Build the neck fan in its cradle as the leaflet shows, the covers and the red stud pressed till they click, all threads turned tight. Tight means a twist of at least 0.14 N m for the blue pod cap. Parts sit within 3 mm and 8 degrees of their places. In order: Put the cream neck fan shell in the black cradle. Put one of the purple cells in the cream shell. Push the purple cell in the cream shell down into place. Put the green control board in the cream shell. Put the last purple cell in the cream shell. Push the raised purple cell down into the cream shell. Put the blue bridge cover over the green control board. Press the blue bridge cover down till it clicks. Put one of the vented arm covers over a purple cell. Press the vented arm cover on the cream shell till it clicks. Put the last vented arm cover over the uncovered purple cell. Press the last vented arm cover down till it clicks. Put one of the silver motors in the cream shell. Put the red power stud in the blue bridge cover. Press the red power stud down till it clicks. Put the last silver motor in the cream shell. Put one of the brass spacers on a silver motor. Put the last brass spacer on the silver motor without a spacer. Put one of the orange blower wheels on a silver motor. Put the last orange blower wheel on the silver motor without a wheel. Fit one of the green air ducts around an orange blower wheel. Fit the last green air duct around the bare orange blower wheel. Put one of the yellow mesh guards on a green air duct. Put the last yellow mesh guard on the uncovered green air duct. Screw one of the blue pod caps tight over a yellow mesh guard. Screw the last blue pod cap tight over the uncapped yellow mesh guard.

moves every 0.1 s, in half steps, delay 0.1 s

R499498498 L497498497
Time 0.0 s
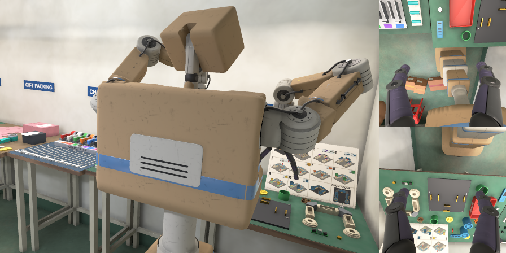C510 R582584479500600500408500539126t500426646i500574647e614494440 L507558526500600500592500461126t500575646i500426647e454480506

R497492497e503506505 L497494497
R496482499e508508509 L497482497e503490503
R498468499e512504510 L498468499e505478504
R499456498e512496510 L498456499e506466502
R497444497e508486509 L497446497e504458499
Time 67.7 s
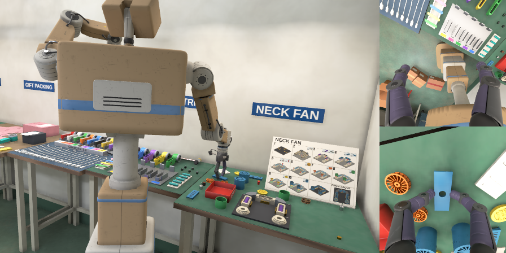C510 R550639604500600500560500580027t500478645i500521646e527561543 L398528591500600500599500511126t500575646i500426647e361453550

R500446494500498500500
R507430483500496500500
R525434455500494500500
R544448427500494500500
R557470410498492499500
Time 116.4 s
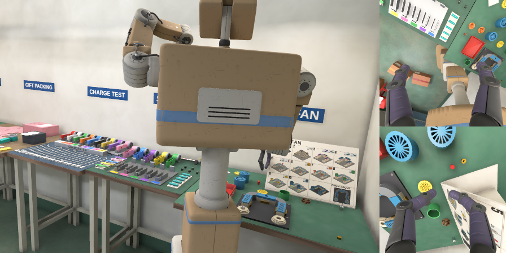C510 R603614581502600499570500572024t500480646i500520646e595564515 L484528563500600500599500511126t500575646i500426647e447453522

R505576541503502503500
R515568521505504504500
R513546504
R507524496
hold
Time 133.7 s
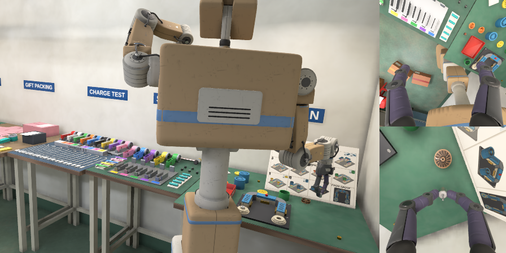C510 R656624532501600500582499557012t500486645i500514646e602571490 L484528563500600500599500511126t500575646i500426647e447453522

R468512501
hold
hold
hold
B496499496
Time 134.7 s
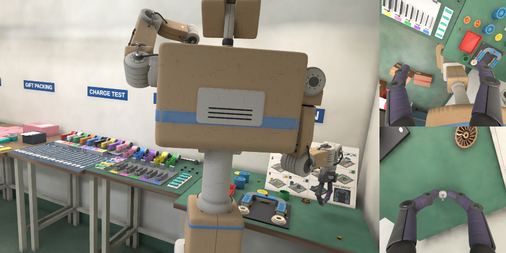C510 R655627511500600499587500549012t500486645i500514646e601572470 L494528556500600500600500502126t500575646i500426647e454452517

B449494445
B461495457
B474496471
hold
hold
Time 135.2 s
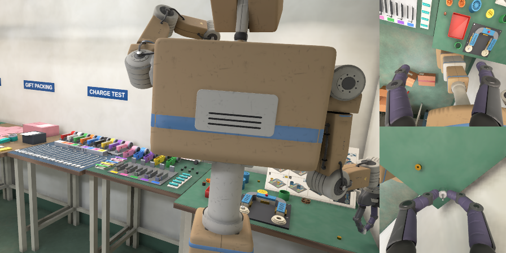C510 R665627464500600501594500533012t500486645i500514646e605572434 L514528535500600500599500485126t500575646i500426647e468453506

hold
hold
hold
hold
hold
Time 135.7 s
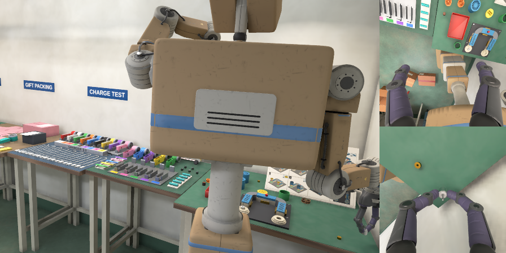C510 R666627464500600500594500533012t500486645i500514646e605572433 L515528536500600500599500485126t500575646i500426647e469453506

hold
hold
hold
R477486506
R452476515
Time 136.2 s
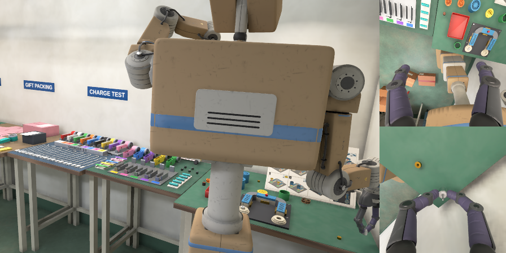C510 R666627464500600500594500533012t500486645i500514646e605572433 L515528536500600500599500485126t500575646i500426647e469453506

R426480525500502500500
R408490532
R400496538500502500500
R400498536500502500500
R400498536
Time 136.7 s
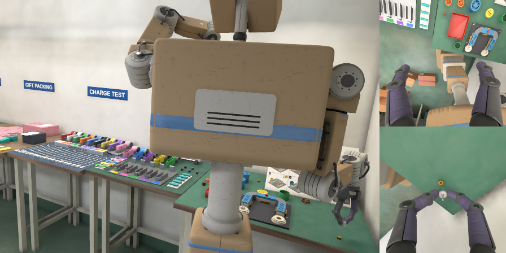C510 R646624472501600500595500532012t500486645i500514646e595572427 L515528536500600500599500485126t500575646i500426647e469453506

R402498537501502502500
R400500538
R400498538502502501500
R402498539500502500500
R402500537
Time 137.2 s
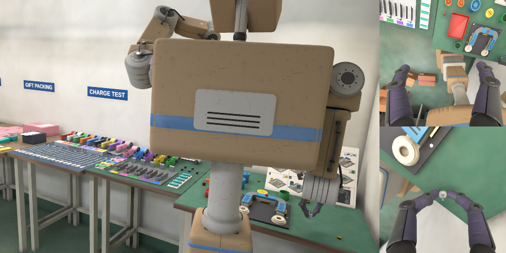C510 R620624482501600500595499530012t500486645i500514646e594571420 L515528536500600500599500485126t500575646i500426647e469453506

R405506535501502502500
R418512531
R444522522
R473528509500502500500
R491518502
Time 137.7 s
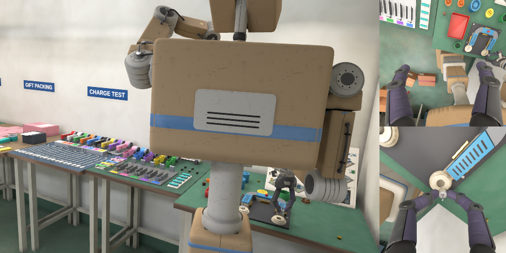C510 R598627491501600500596500529012t500486645i500514646e598572423 L515528536500600500599500485126t500575646i500426647e469453506

hold
R500498500
hold
hold
R500500500
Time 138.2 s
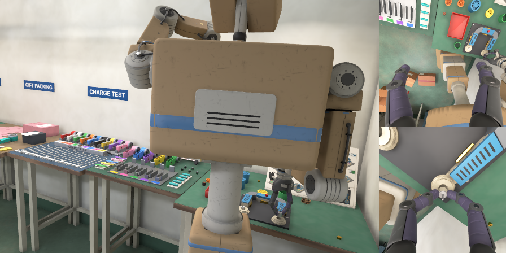C510 R597630492501600500596500528012t500486645i500514646e598572424 L515528536500600500599500485126t500575646i500426647e469453506

R501504502
R500512500
R501518498
R501512498
R499504498
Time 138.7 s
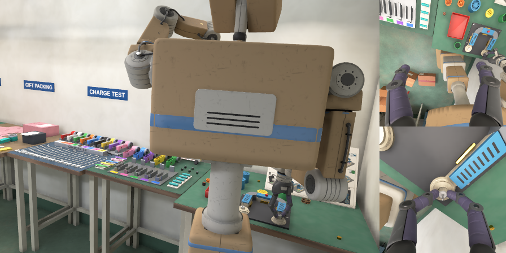C510 R597633492501600499596500528012t500486645i500514646e599572424 L515528536500600500599500485126t500575646i500426647e469453506

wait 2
Rt500508497i500487495
Rt500503499i500495499
Rt500499500i500501500
Rt500497500i500503500
Rt500496500i500504500
Rt500497500
hold
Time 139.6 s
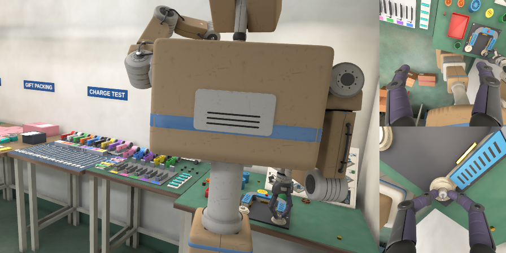C510 R597634492501600500596500528017t500483645i500516646e599572424 L515528536500600500599500485126t500575646i500426647e469453506

Rt500498500i500503500
R501496498
R500486500
R498472499t500499501i500501501
R499462498t500499501i500501501
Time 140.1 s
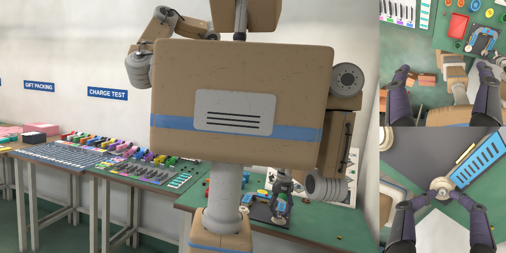C510 R597632492501600500596500528022t500481645i500520646e599572424 L515528536500600500599500485126t500575646i500426647e469453506

R499460498t500498501
R498472499
hold
hold
hold
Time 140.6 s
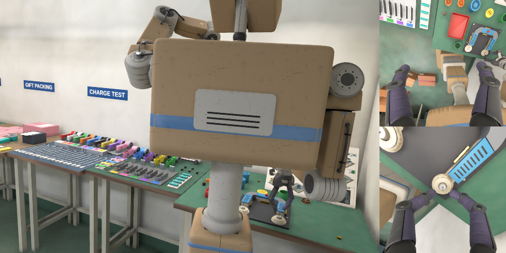C510 R597626492501600500596500528025t500479646i500521646e598572424 L515528536500600500599500485126t500575646i500426647e469453506

hold
Ri500501500
Rt500492503i500508503
Rt500476505i500525505
R501498498t500461503i500542502
Rt500457497i500544497
Rt500470495i500531495
Rt500484496i500516496
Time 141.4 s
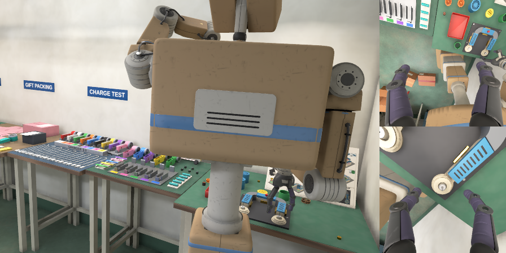C510 R597626492501600500596500528100t500441650i500558651e598572424 L515528536500600500599500485126t500575646i500426647e469453506

hold
hold
hold
R518486488t500506500i500494500
R541476480t500513500i500488500e482498489
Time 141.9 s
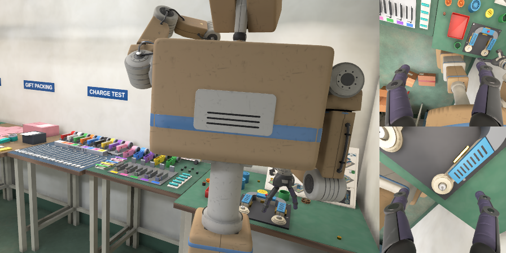C510 R597626492501600500596500528126t500425646i500573647e598572424 L515528536500600500599500485126t500575646i500426647e469453506

R565482470t500512500i500489500e479498486
R583492463t500510500i500490500e483498487
R593496460500500500500t500507500i500490500e488500492
R594496460t500505500i500489500e491500502
R597498459t500505500i500490500
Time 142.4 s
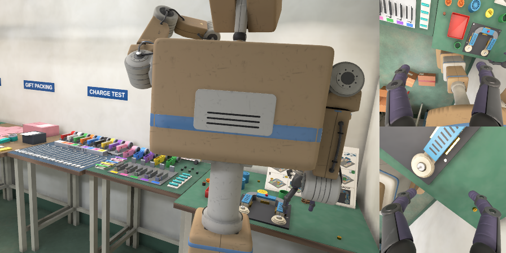C510 R615623484500600500596500528100t500441646i500558647e593571421 L515528536500600500599500485126t500575646i500426647e469453506

R594500460t500506500i500489499
R594508460t500507500i500489495
R589518463t500508499i500489490
R576538467t500508499i500487485
R557554477t500508495i500489488
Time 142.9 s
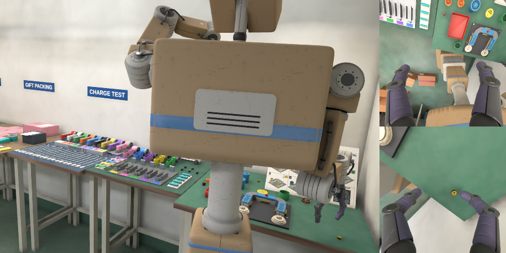C510 R637624475499600500596501528076t500450646i500542644e593572425 L515528536500600500599500485126t500575646i500426647e469453506

R533552486t500508493i500489493
R512538495t500508490i500490498
R501518498t500511488i500494499
Rt500510491i500495500
Rt500508495i500496500
